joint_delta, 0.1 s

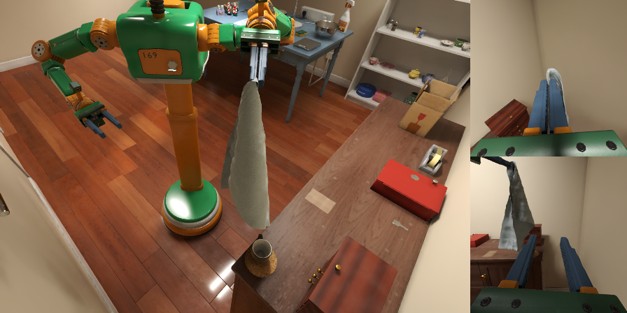R joints -17 75 -26 124 49 29 -173, 373 -117 1102, 71 70 8, 71 -70 -11, 40. L joints -46 103 78 112 68 -47 -141, 502 267 1335, 97 -13 -21, -13 -99 -1, 3. Torso joints 891. Camera 908 200 1554, -69 6 -72, 4 100 5

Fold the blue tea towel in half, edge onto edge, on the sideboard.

R350502678548472440494500 L475549492483552556470501
